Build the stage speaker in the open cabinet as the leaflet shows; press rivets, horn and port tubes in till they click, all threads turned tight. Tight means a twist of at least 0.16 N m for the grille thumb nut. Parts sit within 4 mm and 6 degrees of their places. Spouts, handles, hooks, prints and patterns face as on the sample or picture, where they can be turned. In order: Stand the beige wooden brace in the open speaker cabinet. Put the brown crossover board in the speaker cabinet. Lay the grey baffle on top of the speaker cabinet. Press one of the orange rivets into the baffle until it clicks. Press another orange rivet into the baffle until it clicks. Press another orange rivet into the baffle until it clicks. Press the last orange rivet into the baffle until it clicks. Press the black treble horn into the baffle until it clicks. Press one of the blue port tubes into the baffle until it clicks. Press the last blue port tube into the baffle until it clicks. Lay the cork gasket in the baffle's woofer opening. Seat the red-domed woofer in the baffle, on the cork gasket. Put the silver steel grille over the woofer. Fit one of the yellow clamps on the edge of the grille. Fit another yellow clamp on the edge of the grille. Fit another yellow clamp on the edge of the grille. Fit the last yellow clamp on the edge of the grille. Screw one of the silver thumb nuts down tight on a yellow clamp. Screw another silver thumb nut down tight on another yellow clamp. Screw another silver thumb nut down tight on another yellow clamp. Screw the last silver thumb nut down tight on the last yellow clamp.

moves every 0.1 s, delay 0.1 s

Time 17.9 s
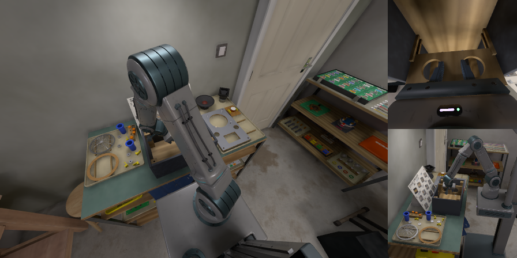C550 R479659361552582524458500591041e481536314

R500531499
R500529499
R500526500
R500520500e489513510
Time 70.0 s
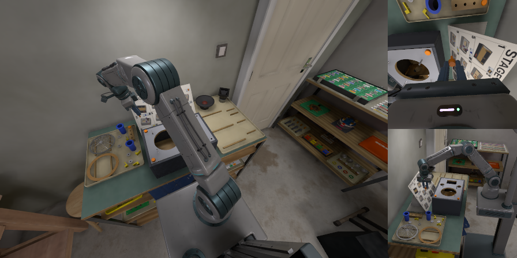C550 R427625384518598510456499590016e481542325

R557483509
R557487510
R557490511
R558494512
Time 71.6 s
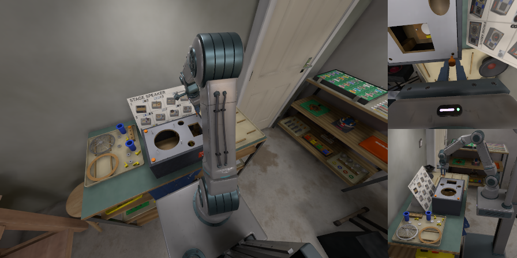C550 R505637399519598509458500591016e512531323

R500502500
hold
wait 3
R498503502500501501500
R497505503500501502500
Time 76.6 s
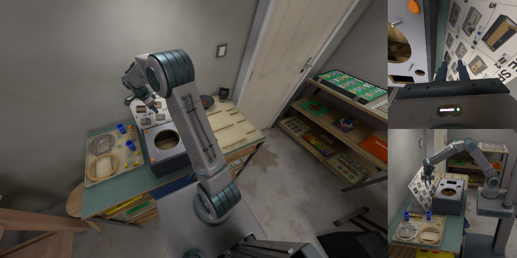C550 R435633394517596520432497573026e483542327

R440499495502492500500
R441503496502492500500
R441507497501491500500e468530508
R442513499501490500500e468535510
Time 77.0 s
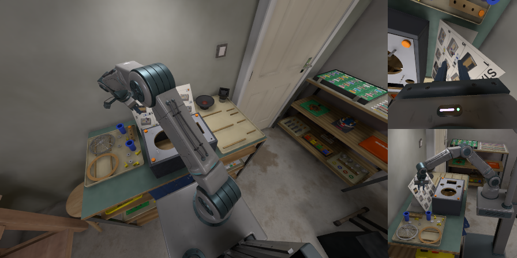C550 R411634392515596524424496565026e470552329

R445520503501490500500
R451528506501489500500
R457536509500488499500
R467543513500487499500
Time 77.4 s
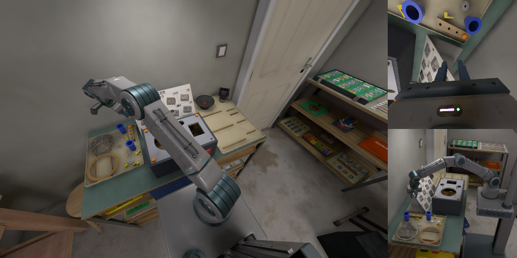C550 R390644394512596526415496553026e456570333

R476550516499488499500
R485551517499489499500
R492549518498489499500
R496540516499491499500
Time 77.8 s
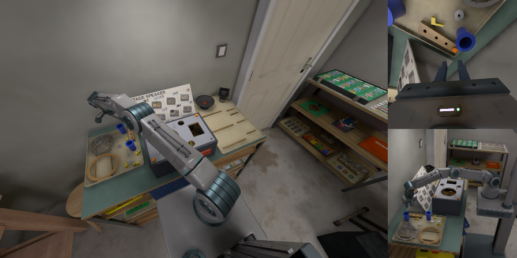C550 R383664400510596526408499538026e449592337

R499529512499494500500
R499517506500497500500
R500507503
hold
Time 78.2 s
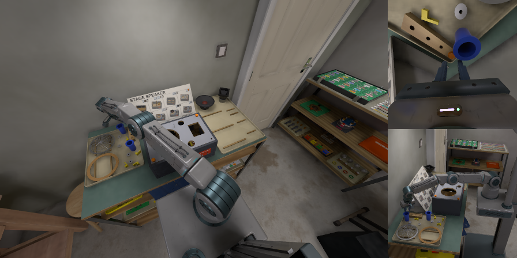C550 R382673403509596526406500533026e448601338

hold
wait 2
R501505500499499501500
R502509499
R502513499
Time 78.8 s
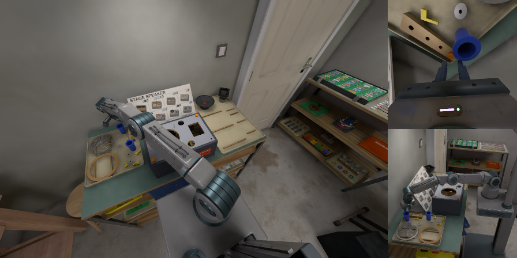C550 R382674404508596526405499532026e449601339

R500512500
R500511500
R500506500
R500502500
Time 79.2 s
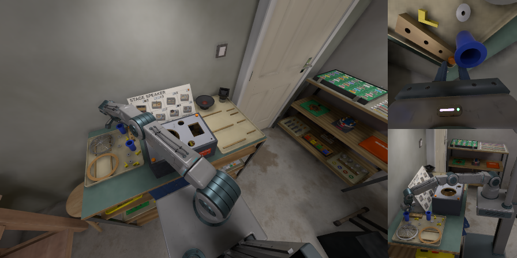C550 R383679403508596525405499532026e448603339

hold
R500500500500500500474
hold
hold
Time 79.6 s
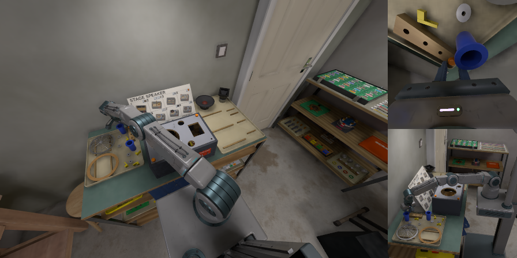C550 R383679403508596525405499533017e448603339

hold
R500500500
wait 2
R500497500
R500492500
R500484500
R501477500
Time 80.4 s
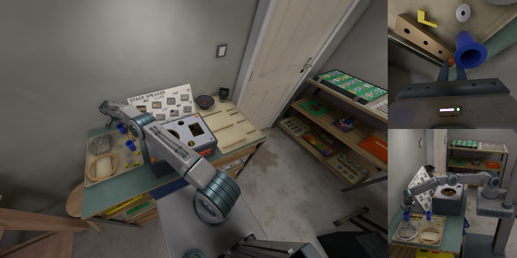C550 R382677403508596525405499532017e449602339

R501470500
R502464498500501500500
R505459494500504501500
R509456489500507502500
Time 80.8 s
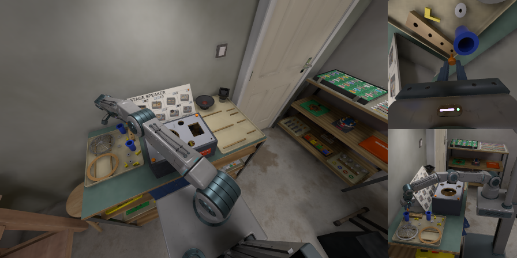C550 R383664403508596525406499533017e450591338

R517456482500510503500e521443495
R525459476499513503500
R534463472499516503500
R540467472499517503500
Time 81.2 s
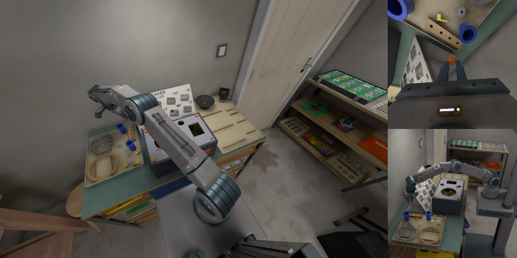C550 R391647395508597524412495547017e460567334

R546473473499517502500
R550477474498517502500
R553482476498517501500
R555485478498517500500
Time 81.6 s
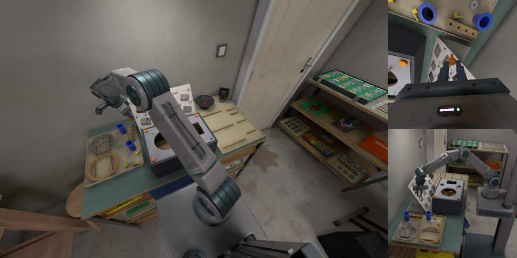C550 R409636384509597521426493567017e474546326

R557489479498516499500
R558492480498516499500
R558494481498515499500
R558496483498515498500
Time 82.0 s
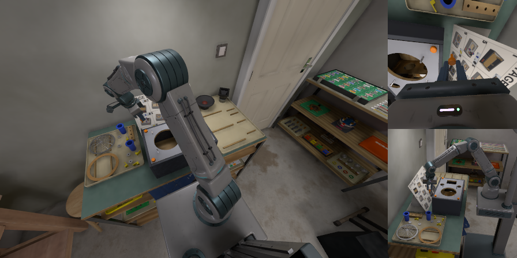C550 R432632376514598516443494582017e487534317

R558497483498515498500
R559499484498515498500
R560500484499514498500
R560501485499514497500
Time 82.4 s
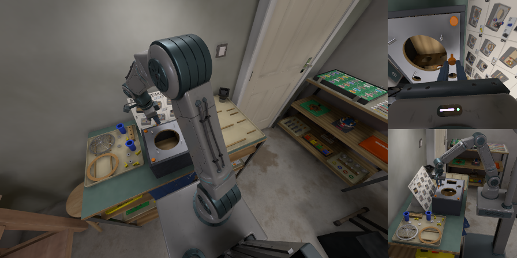C550 R457631370519598511461498592017e498527308

R559501485499514497500
R559502486499514497500
R559503486499513498500
R559503486499513498500
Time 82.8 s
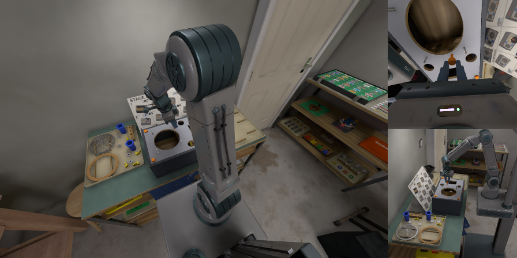C550 R481632364524597506480499598017e507523301

R559503486500514497500
R559503487500514497500
R558503486500514498500
R556503486500514499500
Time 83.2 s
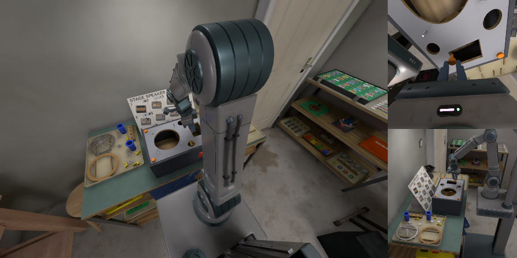C550 R505633359527596500499500600017e514521295

R548505488500513500500
R538507490500511500500
R524507494500507500500
R513506496
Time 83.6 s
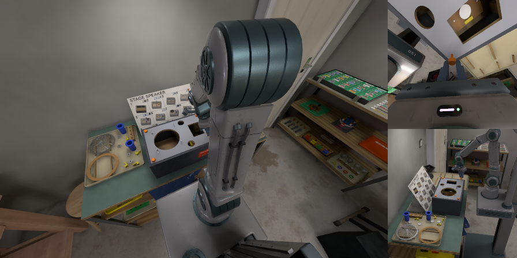C550 R524636355527596496516500599017e518520293

R505504498500501500500
hold
hold
hold
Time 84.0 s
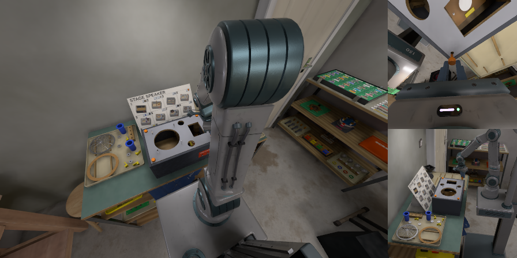C550 R526637354527596495518500598017e518520293

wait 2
R500503501
R500506501500501500500
R500507501
R500507500
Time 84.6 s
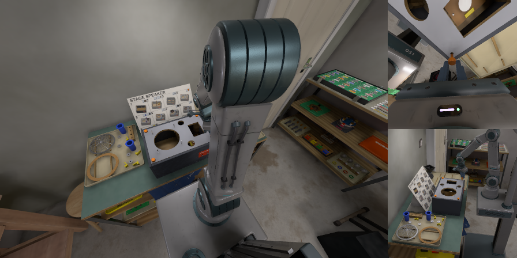C550 R526639355527596495519500598017e517521295

R500508500
R500509500
R500509500
R500508500
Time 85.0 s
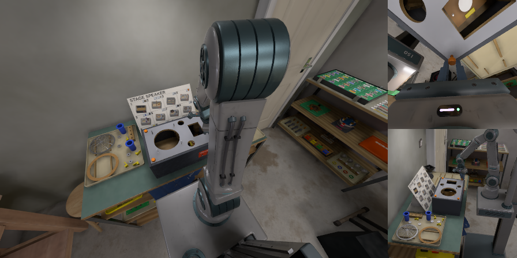C550 R526642355527596495519500598017e516521298

R500508500
R500509500
R500509500
R500509499
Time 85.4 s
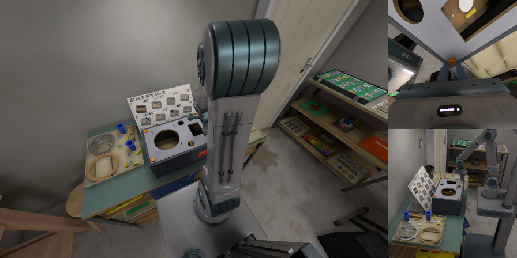C550 R526645355527596495519500598017e515522301

R500511499
R501515499
hold
R501516499
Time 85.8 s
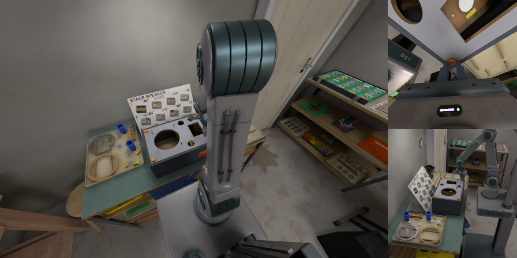C550 R526646355527596496519499598017e515522302

hold
hold
R500508500
R499502500
R499500500
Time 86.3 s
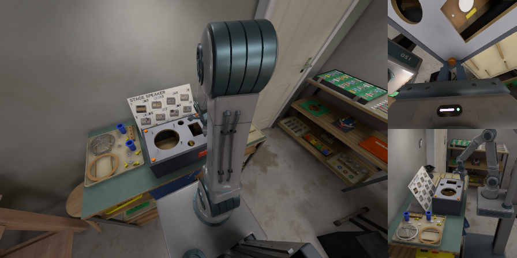C550 R526645355527596495519500598017e515522301

R499499500
R499498500
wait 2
R499498500500500500511
hold
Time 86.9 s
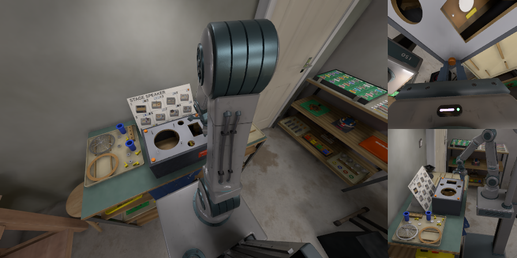C550 R526645355527596495519500598028e515522300

hold
hold
R500499500
R500496500
R502492505500498500500
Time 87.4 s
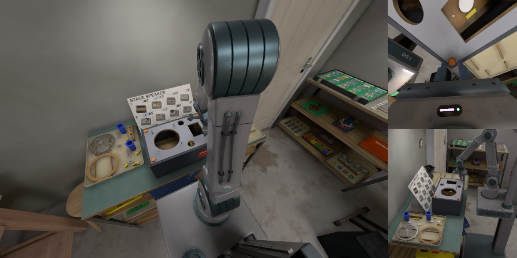C550 R526644355527596495519500598028e516522299

R505490513501496499500
R509490526501492498540
R513492539502488497540
R516496550502484497540
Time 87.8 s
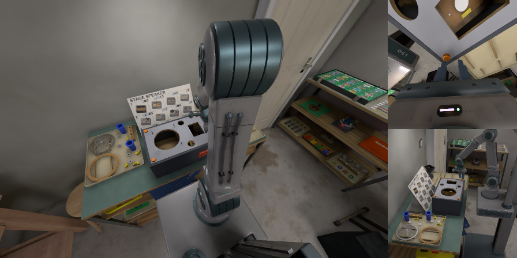C550 R528640362529596498511498599056e515522302

R518500556502482496534e501510532
R518503558502482496500e502512535
R518504560503482496500
R517505560503481496500
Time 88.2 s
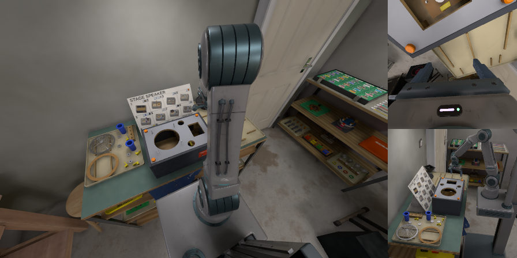C550 R535641384532594509486496599102e515527316

R516506560503481497500
R517507560503481497500
R517508559503482496500
R515509559503482496500
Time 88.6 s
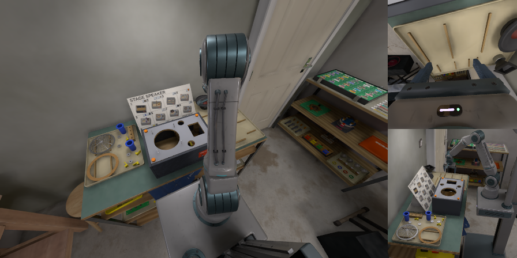C550 R541643409533592521461494592102e518535330

R514509560504481496500
R515509560504481496500
R515510560504481496500
R515510560504481496500
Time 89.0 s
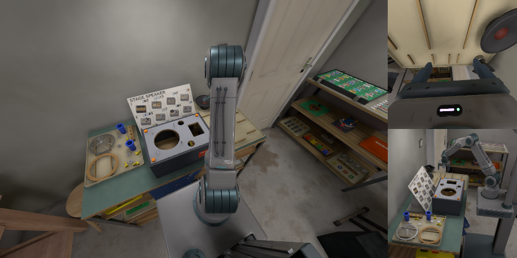C550 R547647433531589533438493578102e523545344

R515511559504482495500e524533529
R515510559505482495500
R514510560505481495500
R514510560506481495500
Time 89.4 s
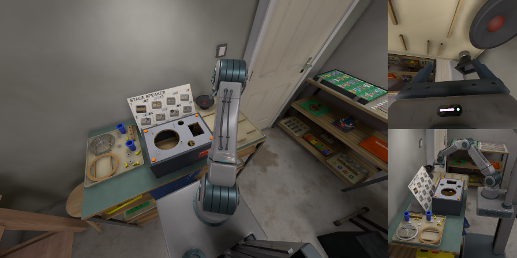C550 R553651457527585545420494560102e533560356

R514510560506481494500
R514508558507482494500
R514507555507483494500
R512505546506486495500
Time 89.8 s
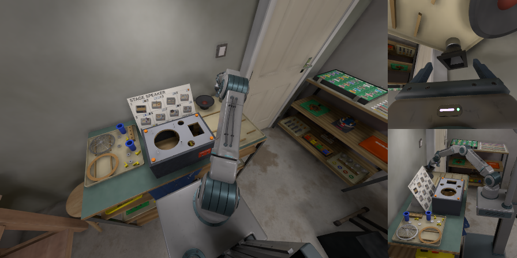C550 R559654481520579558407497537102e542582365

R509504534505490496500
R504502521504493498500
hold
hold
